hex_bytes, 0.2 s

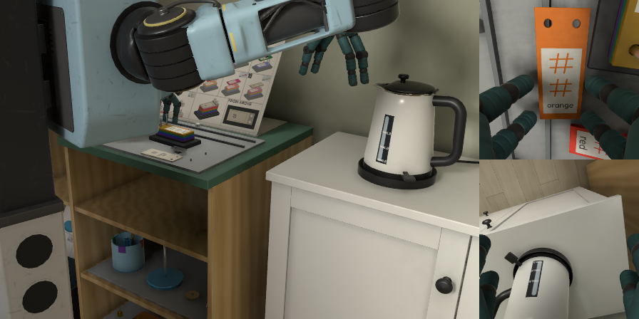R 197 202 1074, 0 100 0, -65 0 76, 112, tips 19 -66 131, 19 66 131, -19 66 131, -19 -66 131. L -209 429 1458, 10 98 17, -54 19 -82, 42, tips 19 29 131, 19 -29 131, -19 -29 131, -19 29 131. Base. Camera 463, 1 35 94, 100 -2 0

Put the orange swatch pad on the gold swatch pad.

8008008008008008000008008008008008008008008008008008008008008058268008008009AA800800800800800800800800800800800800800800800
